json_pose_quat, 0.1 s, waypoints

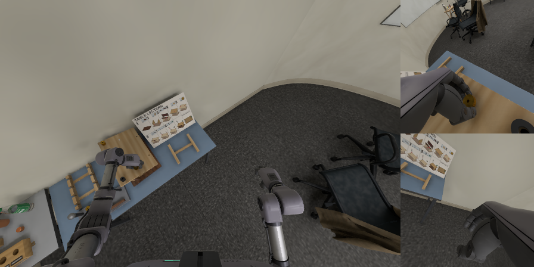R 273 -305 354, -6 -12 -99, 99 8 -7, 40, tips 15 19 124, 23 74 125, 5 74 125, -11 40 66, -27 38 59. L 357 418 186, -15 21 -97, -24 94 24, 22, tips 16 -28 124, 22 -66 126, 5 -64 125, -12 -42 56, -28 -39 51. Base. Head 0 67. Camera 218 0 1074, 39 0 -92, 0 -100 0
{"right": {"position": [0.273, -0.305, 0.354], "rotation": [0.018, 0.676, 0.734, -0.066], "gripper": 0.040, "thumb": [0.015, 0.019, 0.124], "index": [0.023, 0.074, 0.125], "middle": [0.005, 0.074, 0.125], "ring": [-0.011, 0.040, 0.066], "little": [-0.027, 0.038, 0.059]}, "left": {"position": [0.357, 0.418, 0.186], "rotation": [0.062, 0.130, -0.983, -0.113], "gripper": 0.022, "thumb": [0.016, -0.028, 0.124], "index": [0.022, -0.066, 0.126], "middle": [0.005, -0.064, 0.125], "ring": [-0.012, -0.042, 0.056], "little": [-0.028, -0.039, 0.051]}, "base": [0.000, 0.000, 0.000], "head": [0.000, 1.169]}

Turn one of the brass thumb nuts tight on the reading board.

{"right": {"position": [0.272, -0.305, 0.353], "rotation": [0.014, 0.676, 0.734, -0.069]}, "left": {"position": [0.355, 0.418, 0.184], "rotation": [0.085, -0.010, -0.991, -0.101], "gripper": 0.007, "thumb": [0.016, -0.048, 0.118], "index": [0.021, -0.053, 0.122], "middle": [0.005, -0.057, 0.122], "little": [-0.027, -0.039, 0.052]}, "base": [0.000, 0.000, -0.001], "head": [0.002, 1.169]}
